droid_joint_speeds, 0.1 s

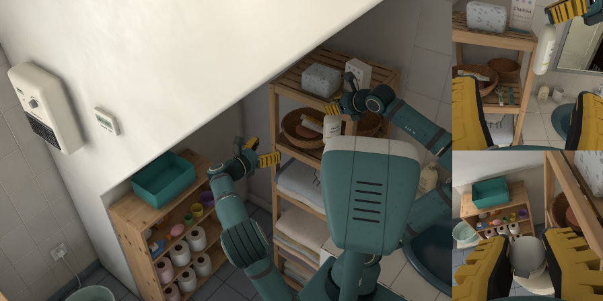R joints -18 -40 -13 111 144 -52 6, 334 -396 1485, 83 -10 -54, -12 -99 1, 26. L joints -28 16 1 107 80 62 68, 417 -148 1430, -14 -99 -4, -99 14 3, 72. Torso joints 196. Camera -288 710 2418, 54 -52 -66, -74 -66 -9

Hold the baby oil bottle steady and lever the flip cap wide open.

[-0.79, 0.27, -0.31, -0.02, -0.15, 0.08, 0.10, 0.94, -0.21, 0.55, 0.17, -0.46, 0.11, -0.10, -0.09, 0.21, 0.001]
